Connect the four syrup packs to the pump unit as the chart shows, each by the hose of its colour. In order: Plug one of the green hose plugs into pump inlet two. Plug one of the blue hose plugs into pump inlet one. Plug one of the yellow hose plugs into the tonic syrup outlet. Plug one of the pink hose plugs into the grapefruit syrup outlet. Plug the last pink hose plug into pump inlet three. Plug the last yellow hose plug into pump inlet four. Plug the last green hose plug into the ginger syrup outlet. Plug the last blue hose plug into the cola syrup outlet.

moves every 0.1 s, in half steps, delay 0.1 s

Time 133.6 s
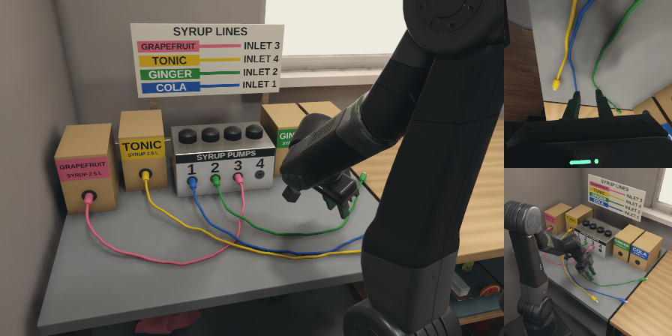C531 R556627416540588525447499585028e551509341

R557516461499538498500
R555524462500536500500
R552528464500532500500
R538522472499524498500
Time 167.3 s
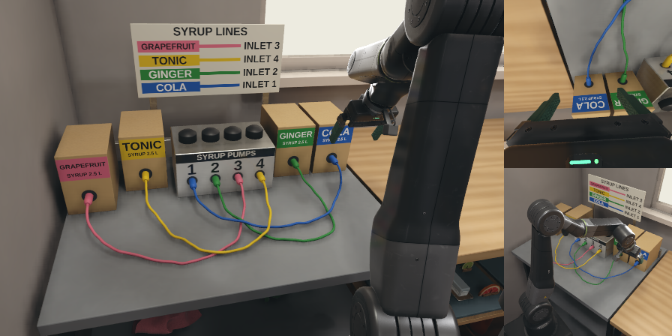C531 R569606468489588547403500477110e556512361

hold
hold
hold
hold
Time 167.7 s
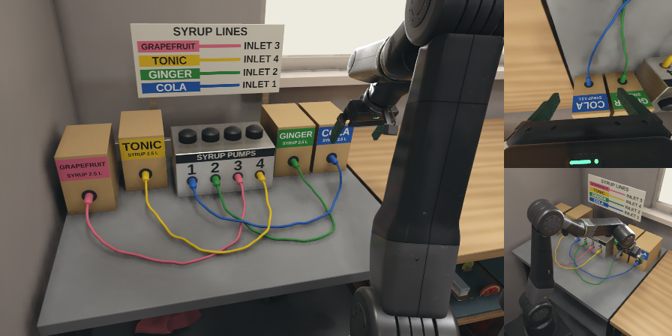C531 R569606469489588547403500477110e556512361

hold
hold
hold
hold
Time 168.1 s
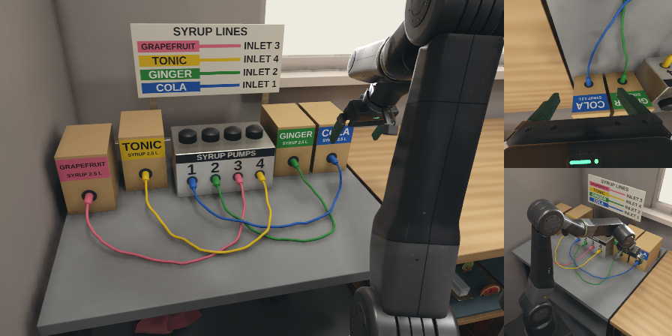C531 R569606469489588547403500477110e556512361

done
